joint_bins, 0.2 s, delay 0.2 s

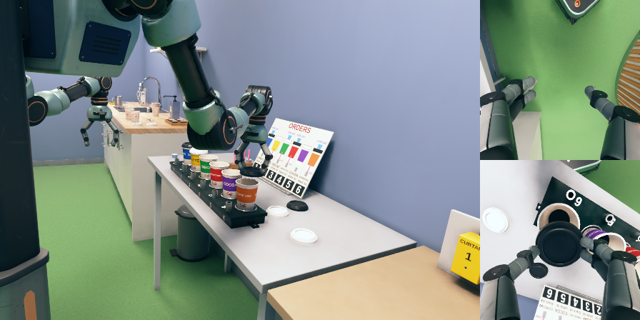R joints 25 8 84 8 -109 -80, 546 -292 177, 0 0 -100, 19 98 0, 63, tips 0 -41 146, 12 39 147, -12 39 146. L joints 21 16 88 15 -110 -43, 522 337 180, -1 1 -100, -74 67 1, 76, tips 0 48 145, 12 -46 147, -12 -46 146. Torso joints 915. Base. Camera -446 -605 459, 91 33 -24, 36 -93 7

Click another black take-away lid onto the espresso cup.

129 128 125 128 129 128 97 128 128 128 128 128 128 128 128 128 130 127 125 127 129 127 155 128 128 128 128 128 128 128 128 128 128 128 128 128
